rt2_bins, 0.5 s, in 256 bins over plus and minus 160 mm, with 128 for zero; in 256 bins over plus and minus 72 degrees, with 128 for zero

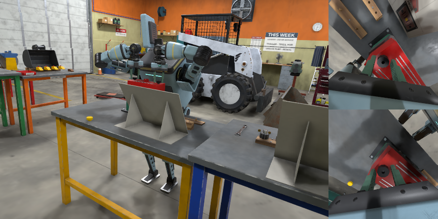R 310 -83 1037, 0 0 -100, -80 60 0, 42. L 309 132 1038, 1 0 -100, 64 -77 0, 42. Base. Camera 1580 1002 1269, -81 -52 -27, -55 83 6

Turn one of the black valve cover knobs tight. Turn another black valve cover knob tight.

0 128 128 128 128 128 160 158 128 128 128 128 128 161 158 128 128 128
